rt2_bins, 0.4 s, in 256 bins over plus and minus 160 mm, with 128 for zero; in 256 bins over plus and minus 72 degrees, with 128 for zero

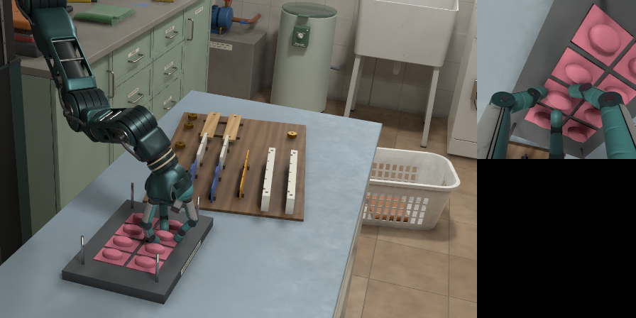R 559 -345 39, -2 2 -100, -100 -2 1, 37, tips 0 -24 152, 25 14 153, -25 14 153. Base. Camera 985 -1464 800, -22 87 -44, 96 28 8

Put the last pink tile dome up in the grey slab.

0 128 128 128 127 127 128 189 128 120 129 137 134 130 119 134 130 128 128 128
